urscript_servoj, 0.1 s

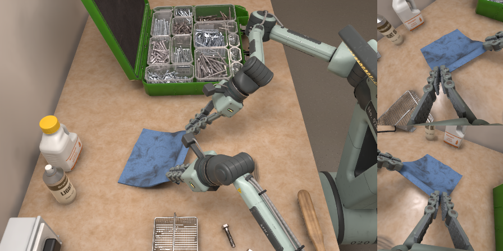R joints 97 35 -75 116 -118 89 68, 598 -47 928, 68 12 -72, 17 -99 0, 6. L joints 94 49 -74 105 83 -67 -158, 644 102 928, 55 -42 -72, -60 -80 1, 3. Torso joints 217. Camera 568 570 1669, 4 -65 -76, -100 -1 -5
servoj([1.6848, 0.6112, -1.3039, 2.0241, -2.0628, 1.5587, 1.1932]) # right
rq_move(241) # right
servoj([1.6473, 0.8591, -1.2947, 1.8401, 1.4414, -1.1612, -2.7545]) # left
rq_move(248) # left
set_torso([0.217])

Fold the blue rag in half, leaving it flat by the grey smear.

servoj([1.7522, 0.6109, -1.2376, 2.0063, -1.9203, 1.6201, 1.1262]) # right
rq_move(238) # right
servoj([1.7601, 0.8509, -1.2919, 1.8731, 1.4942, -1.2882, -2.6557]) # left
rq_move(255) # left
